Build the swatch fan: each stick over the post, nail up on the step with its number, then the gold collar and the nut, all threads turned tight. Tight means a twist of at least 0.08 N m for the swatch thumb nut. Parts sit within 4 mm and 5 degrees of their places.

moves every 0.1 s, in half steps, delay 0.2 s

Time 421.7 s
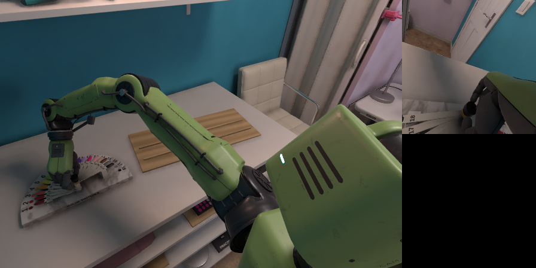C540 R409649363500600500515500401018t517524606i517570607m506544574r490540566e466575371

R516500506496480497500
R508500521
R499500534503504501500
R492500515503512501500
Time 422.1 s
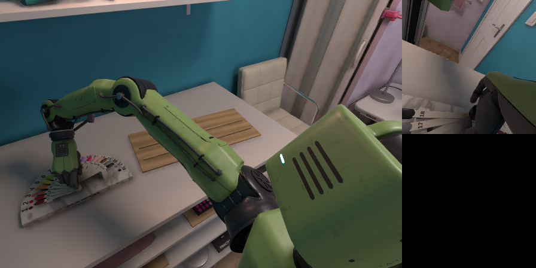C540 R412650365502600498528497404018t517524606i517570607m506544574r490540566e464577370

R489500487503514501500
R484500481504518503500
R480500490504524503500
R479500499504526503500
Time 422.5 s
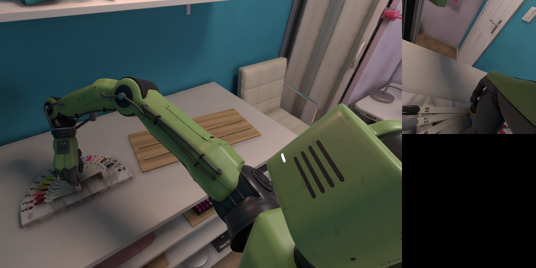C540 R410650365501600499518499402018t517524606i517570607m506544574r490540566e465576371

R481500502501528502500i499498500
R481500511501532502500
R482500513501530502500
R491500473500510500500i500498500
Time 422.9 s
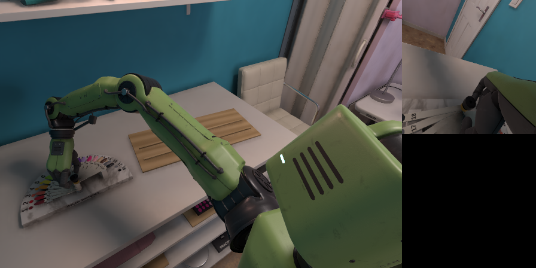C540 R406650366500600501497501400018t517524606i517570608m506544574r490540566e467575374

R505500433500486500500i500499500
R512498452500476500500i500501500
R514498498498478501500i500501500
R520500515497478499500t503501499
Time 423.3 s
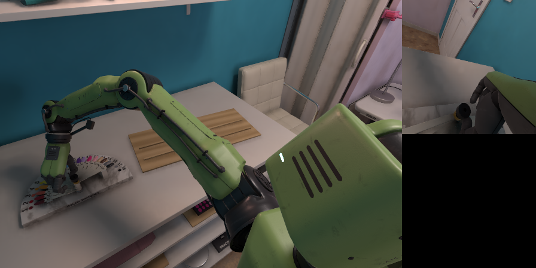C540 R406650359499600501499501400018t515523607i517569608m506544574r490540566e467573372

R522500509496476497500t504501500
R521500503498474496500t505501500
R521500497496476497500
R521500483496484495500t505503499
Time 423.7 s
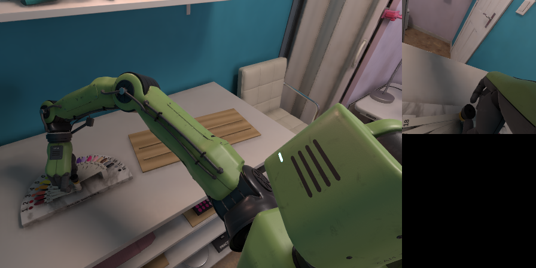C540 R409650361500600499518499402019t515523607i517569608m506544574r490540566e465574371

R520500482496492495500t503504498
R508500521
R496500560504500503500t498505498
R489500545505506502500t497502499
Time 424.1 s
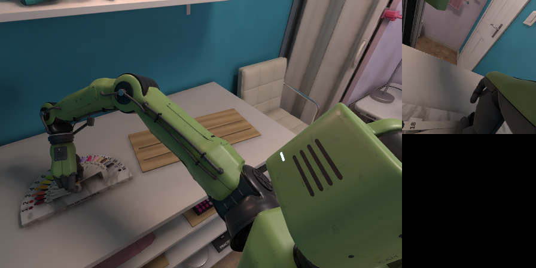C540 R413650360503600496525496403019t521523607i517569608m506544574r490540566e465574370

R488500503504512503500t497499501
R484498485504518503500
R480500492504524503500
R481502498503526501500
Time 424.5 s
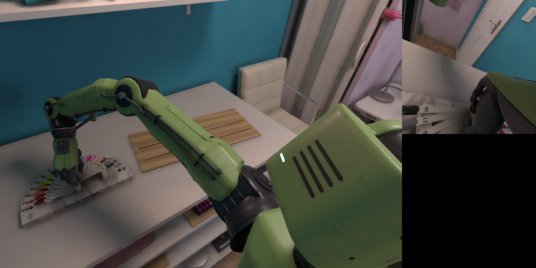C540 R410649365500600499518499402017t517525606i517571608m506544574r490540566e465576372

R481500502503528501500i500498500
R481500511501530502500
R481500511501530502500i500497499
R491500473500510500500
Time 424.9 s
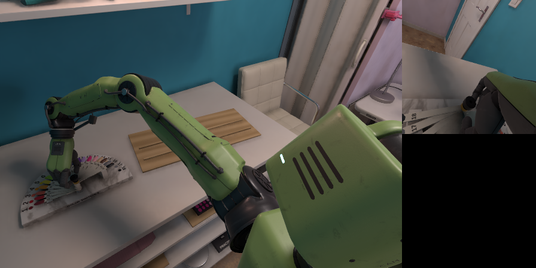C540 R406650366500600501498501400018t517524607i517571608m506544574r490540566e467575374

R504500434500486500500i500500499
R512498452500476500500i500501500
R516498497498478501500
R520500515496478497500t503501499
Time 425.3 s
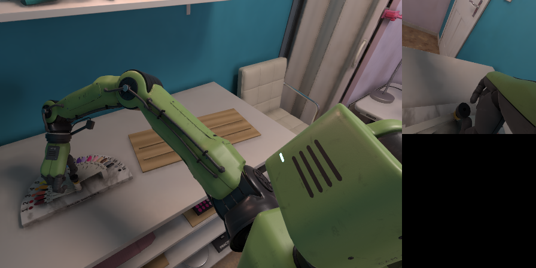C540 R406650359499600501500501400018t514523607i517569607m506544574r490540566e467573372

R522500509496476497500
R522500500496474497500t505501499
R521500497496476497500t506501499
R522500485496482495500t506503498
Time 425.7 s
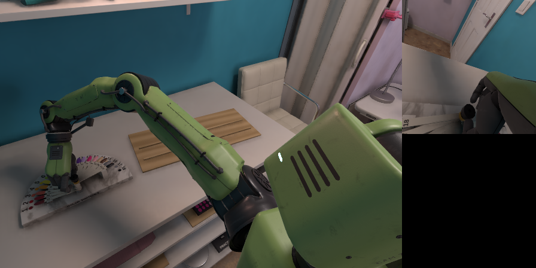C540 R409650361500600499517499402019t514522607i517569607m506544574r490540566e465574371

R518500482496492495500
R506500522499498498500t499504498
R495500563504502503500
R490500545504506503500t497502500
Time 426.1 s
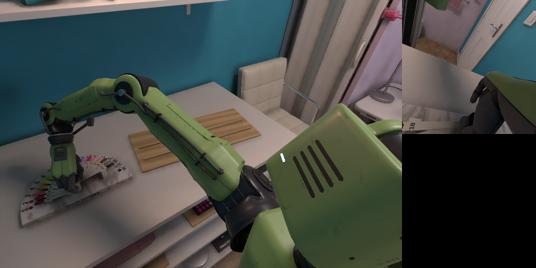C540 R413650361502600497525496403017t521524606i517569607m506544574r490540566e465575371

R488500503503510501500t498499501
R484498485505516502500t498499501
R480500490505522502500
R480500496503526501500
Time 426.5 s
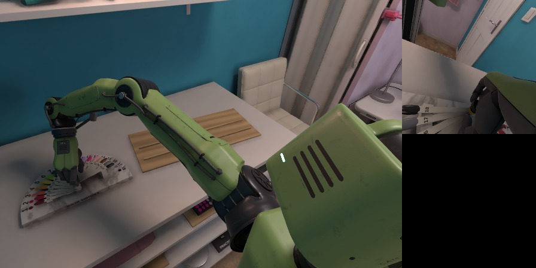C540 R410650366501600499518499402017t518525606i517571608m506544574r490540566e465576371

R481500502501528502500i500498500
R481500511501532502500
R482500513501530502500i500497500
R491500473500510500500
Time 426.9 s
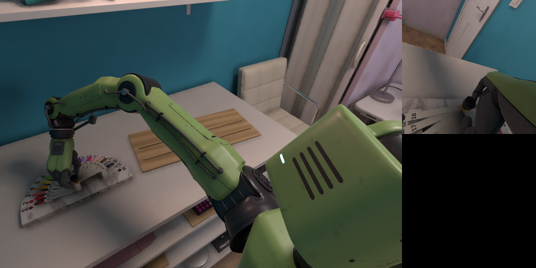C540 R406650366500600501498501400018t517525606i517571608m506544574r490540566e467575373

R504500434500488500500i500499500
R511498453500478500500i500501500
R516498497498476501500
R522500514497476499500
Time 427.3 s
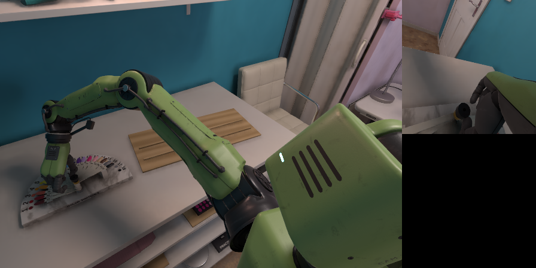C540 R406650359499600501500501400017t514524607i517568608m506544574r490540566e467573372

R522500509496476497500t505500500
R523500502498476496500
R522500496496476497500t506501499
R521500483496482495500
